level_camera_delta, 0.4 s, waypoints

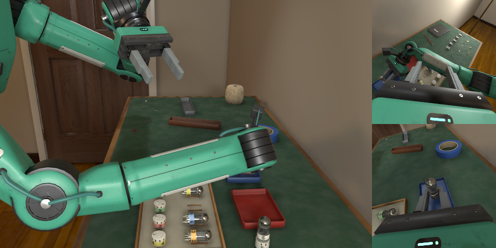R 144 381 757, 5 51 86, 100 1 -6, 24. L -43 145 646, 47 54 -69, -82 -2 -57, 60. Camera 425, 0 36 93, 100 -1 0

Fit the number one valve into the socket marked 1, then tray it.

R499508500500500500476 L500500500500502500500
